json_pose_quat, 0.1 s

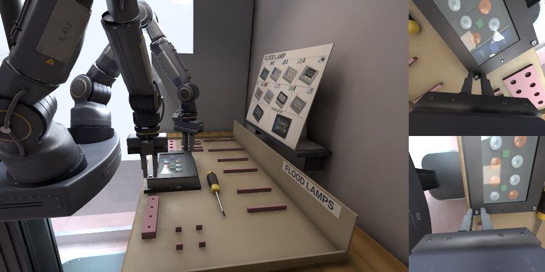R 299 -88 66, 0 0 -100, 100 1 0, 18. L 433 115 64, 0 0 -100, -77 63 0, 18. Base. Camera 369 -672 365, 15 94 -30, 99 -15 2
{"right": {"position": [0.299, -0.088, 0.066], "rotation": [0.000, -0.703, -0.711, 0.000], "gripper": 0.018}, "left": {"position": [0.433, 0.115, 0.064], "rotation": [0.000, -0.428, 0.904, 0.000], "gripper": 0.018}, "base": [0.000, 0.000, 0.000]}

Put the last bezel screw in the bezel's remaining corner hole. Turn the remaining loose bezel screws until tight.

{"right": {"rotation": [0.001, -0.484, -0.875, 0.000]}, "left": {"rotation": [0.000, -0.658, 0.753, 0.001]}}
